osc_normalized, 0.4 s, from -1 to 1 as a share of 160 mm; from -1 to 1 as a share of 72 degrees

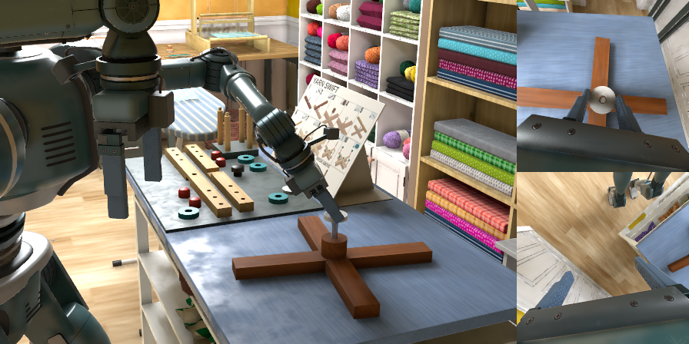R 353 -326 360, 0 0 -100, 0 100 0, 110. L 556 228 121, 56 13 -82, 23 -97 0, 45. Base. Camera 614 -1028 634, -16 93 -33, 99 17 0

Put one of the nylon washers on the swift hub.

[0.000, 0.000, 0.000, 0.000, 0.000, 0.000, -1.00, 0.000, 0.009, 0.017, -0.055, -0.010, 0.003, 0.36, 0.000, 0.000, 0.000]
